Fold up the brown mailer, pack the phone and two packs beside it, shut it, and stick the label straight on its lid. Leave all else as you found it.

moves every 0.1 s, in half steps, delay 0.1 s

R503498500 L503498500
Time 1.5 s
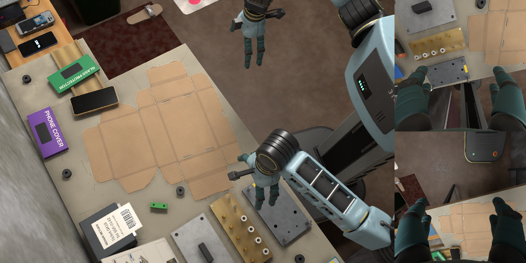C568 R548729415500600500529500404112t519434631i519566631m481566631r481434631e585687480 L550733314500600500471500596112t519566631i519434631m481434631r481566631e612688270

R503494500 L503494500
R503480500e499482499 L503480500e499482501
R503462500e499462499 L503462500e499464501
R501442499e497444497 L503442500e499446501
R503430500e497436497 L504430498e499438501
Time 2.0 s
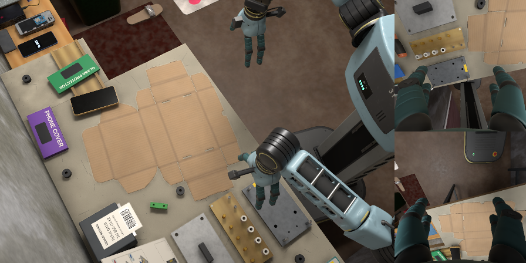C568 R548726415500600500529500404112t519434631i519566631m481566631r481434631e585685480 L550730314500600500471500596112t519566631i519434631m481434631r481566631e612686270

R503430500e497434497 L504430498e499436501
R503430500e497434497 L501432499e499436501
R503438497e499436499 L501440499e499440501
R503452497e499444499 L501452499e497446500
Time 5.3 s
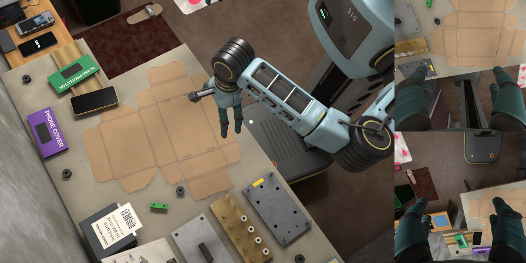C568 R517710455500600500535500406112t519434631i519566631m481566631r481434631e551668523 L526714354500600500464500593112t519566631i519434631m481434631r481566631e591669314

hold
hold
R503500500500468500500t500506500i500494500m500494500r500506500 Lt500494500i500506500m500506500r500494500
R503498500500438500500t500512500i500488500m500488500r500512500 Lt500488500i500512500m500512500r500488500
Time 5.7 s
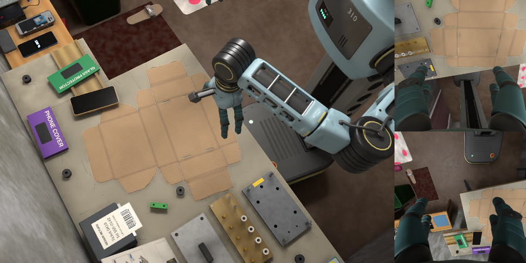C568 R518710455500600500536500407112t519434631i519566631m481566631r481434631e551668523 L527714354500600500464500593112t519566631i519434631m481434631r481566631e591669314

R503498500500410500500t500511500i500489500m500489500r500511500 Lt500488500i500512500m500512500r500488500
R503498500500400500500t500511500i500489500m500489500r500511500 Lt500489500i500511500m500511500r500489500
R503498500500396500500t500511500i500489500m500489500r500511500e499500499 Lt500489500i500511500m500511500r500489500
R503500500500396500500t500511500i500489500m500489500r500511500 Lt500489500i500511500m500511500r500489500
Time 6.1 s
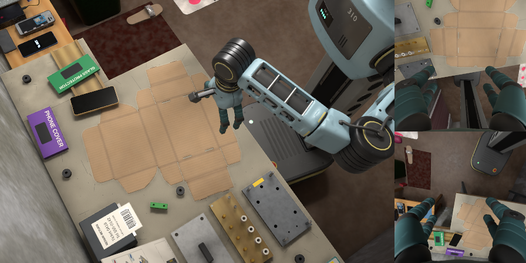C568 R518710455501600500573500432087t519449631i519552632m481552632r481448632e550669523 L527714354500600500464500593087t519551631i519448631m481448631r481552631e591669314

R503498500499396501500t500511500i500490500m500490500r500510500 Lt500489500i500511500m500511500r500489500
R505504494500400503500t500511500i500490500m500490500r500510500 Lt500489500i500511500m500511500r500489500
R521528468500422508500t500511500i500489500m500489500r500511500 Lt500496500i500511500m500511500r500489500
R537558439499448516500t500512499i500489499m500489499r500511499 Lt500495500i500504500m500504500r500496500
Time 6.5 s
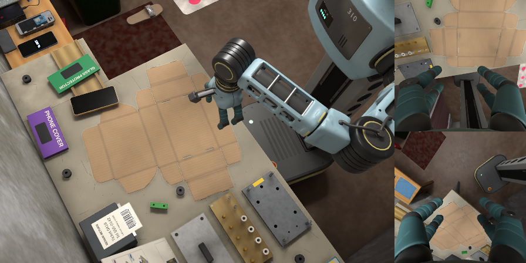C568 R518710455500600500598500481060t519463632i519540632m481540632r481460632e550669523 L527714354500600500464500593060t519537631i519461632m481461632r481539631e591670314

R551582414498468523500t500512499i500489499m500489499r500511499e472494472 Li500504500m500504500r500496500
R558592404497478524500t500507500i500488500m500488500r500512500e463486458 Lt500491499i500511498m500511498r500489498
R562596400495480526500t500504500i500489500m500489500r500511500e454482441 Lt500499499i500502499m500502499r500498499
R562598400494482524500t500504500i500495500m500495500r500505500e446482423 Lt500501500
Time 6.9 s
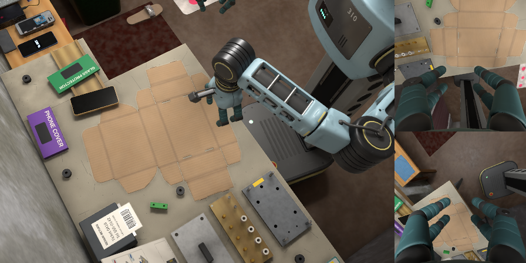C568 R524722442489599499599511501034t519476631i519526631m481526631r481474631e546669519 L527713354500600500464500593045t519531631i519470631m481470631r481531631e591669314

R562598400493482526500i500496499m500496499r500504499
R562598400493482526500t500512496i500483494m500483494r500517494
R562598400494482524500t500504499i500492498m500492498r500508498
R562598400494482524500t500498501i500502501m500502501r500498501 Lr500500501
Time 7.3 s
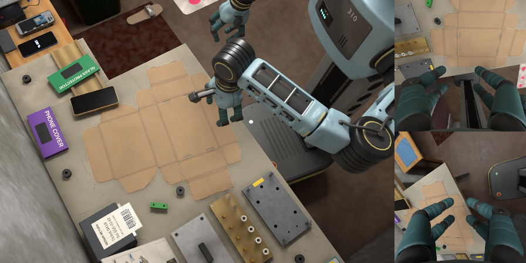C568 R533738427475597495596525510015t519484629i519515629m481515629r481485629e537666505 L527714354500600500464500593050t519533631i519467631m481467631r481533630e591669314

R563596398494482524500t500494502i500508503m500508503r500492503
R565594397493480526500
R567584391493480529500
R571576386491478530500
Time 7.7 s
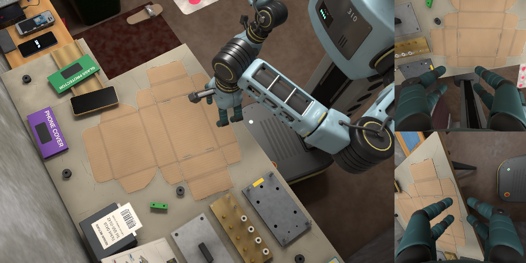C568 R542753411463592491590538519025t519479631i519520631m481520631r481480631e529669480 L527714354500600500464500593050t519533631i519467630m481467630r481533631e591669314

R573566382491478530500
R571558386493478529500
R554540414494484522500
Re527518429
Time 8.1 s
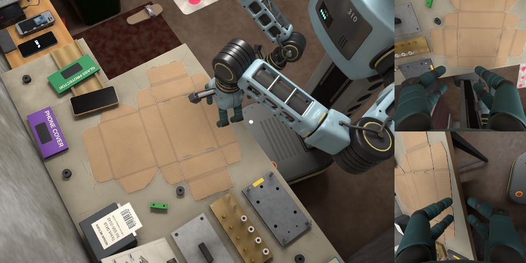C568 R552763393451585483580552528026t519479631i519521631m481521631r481479631e530678451 L527714354500600500464500593050t519533631i519467630m481467630r481533631e591669314

R515508481
hold
hold
hold
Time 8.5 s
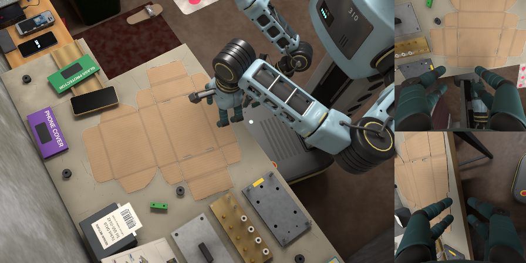C568 R555765389448583481578556530026t519479631i519521631m481521631r481479631e534681442 L527714354500600500465500593050t519533631i519467630m481467630r481533631e591669314

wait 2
R500498503 L503498503
L504498504
hold
L503498503
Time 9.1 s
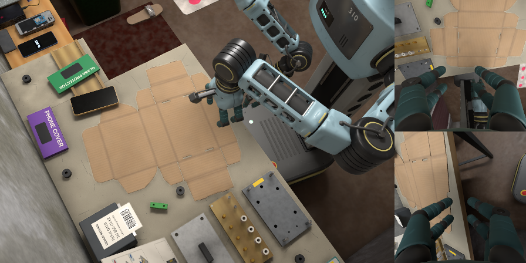C568 R555765389448583480578556529026t519479631i519521631m481521631r481479631e534681442 L527714354500600500465500593050t519533631i519467630m481467630r481533631e591669314

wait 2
L502500504
L505504510504500498500
L509514519512500492500
L516526533523498486500
L523536549535496480500e492530500
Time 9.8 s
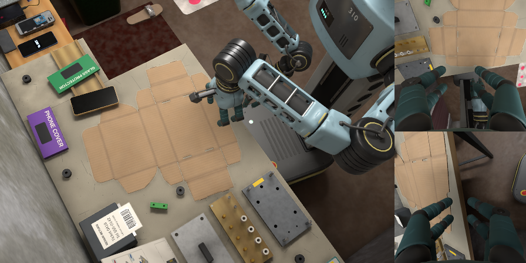C568 R555765389448583480578556529026t519479631i519521631m481521631r481479631e534680442 L527714355501600502465499593050t519533631i519467630m481467630r481533631e591669314

L530544565546494474500e493536499
L536546582558490466500e494544497
L540544596569484460500e496550496
L540536607580478454500e497560494
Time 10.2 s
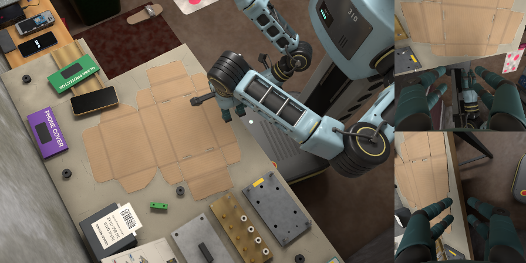C568 R555765389448583480578556529026t519479631i519521631m481521631r481479631e534681443 L531721364513596523461483591050t519533631i519467630m481467630r481533631e590675314

L536524612590470446500e497574494
L523508611596460439500e501582496
L506494603600450432500e506586497
L483482587604440425500e508590500
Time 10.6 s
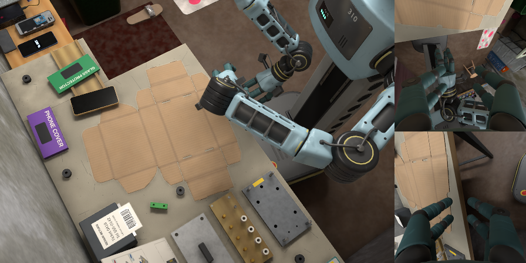C568 R555765389448583480578556529026t519479631i519521631m481521631r481479631e534681443 L537725382530570565442459570050t519533631i519467631m481467631r481533631e590684313

L453480563607428416500e516598501
L422490529605418406500e524604503
L392514491603408396500e530608506
L366554451597400385500e537606510
